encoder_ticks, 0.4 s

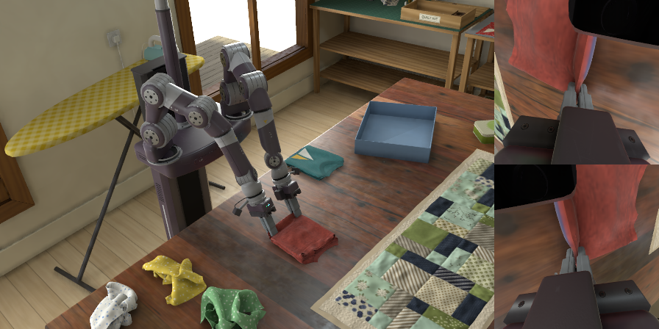R joints -23 11 89 56 -105 10 38, 457 -65 29, 46 0 -89, 89 -4 46, 8. L joints -22 14 84 60 -108 10 36, 460 66 29, 44 -1 -90, -90 4 -44, 8. Torso joints 748. Base. Camera 1377 -995 1214, -61 56 -56, 72 69 -9
1790,2178,3063,2690,857,2166,2475,8,1797,2210,3004,2729,825,2157,2452,8,748,0,0,2048

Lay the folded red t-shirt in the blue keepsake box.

1812,2294,2716,2958,985,2131,2333,5,1816,2338,2635,3007,954,2122,2316,8,748,0,0,2048
